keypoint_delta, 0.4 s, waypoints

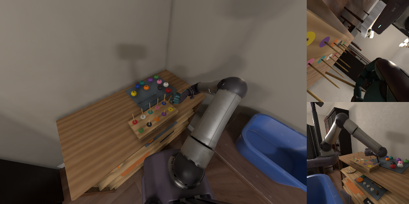R 120 568 515, -96 11 27, -26 15 -96, 0, tips 18 38 106, 19 53 108, 7 45 64, -11 42 57, -22 41 52. Base. Head -8 50. Camera 759, 0 77 64, 100 0 0

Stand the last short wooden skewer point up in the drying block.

R518540490510524514506517515t500504499i501496498m500500500r500500500l500500500 B500500500
